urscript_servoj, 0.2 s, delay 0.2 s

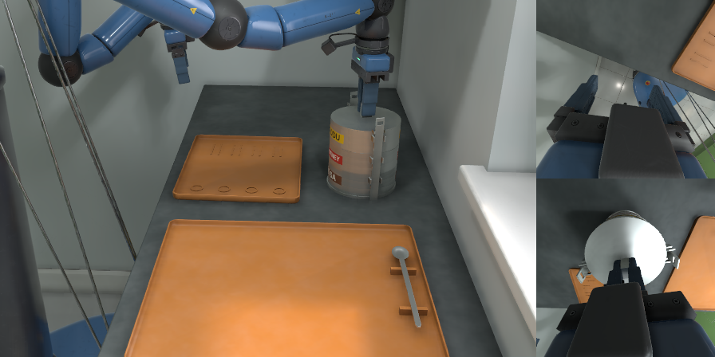R joints -16 52 47 0 -99 11, 683 -47 999, 0 0 -100, 8 -100 0, 14. L joints 32 -15 139 0 -113 -32, 303 356 967, 15 9 -99, 1 -100 -9, 94. Torso joints 740. Base. Camera 308 -1313 1494, 12 88 -45, 99 -13 0
servoj([-0.2742, 0.9039, 0.8269, -0.0030, -1.7353, 0.1914]) # right
rq_move(218) # right
servoj([0.5635, -0.2701, 2.4202, -0.0004, -1.9770, -0.5639]) # left
rq_move(0) # left
set_torso([0.740])
set_base([0.000, 0.000, 0.0000])

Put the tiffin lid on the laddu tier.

servoj([-0.2749, 0.9030, 0.8242, -0.0033, -1.7315, 0.1924]) # right
rq_move(177) # right
set_base([0.000, 0.000, -0.0003])
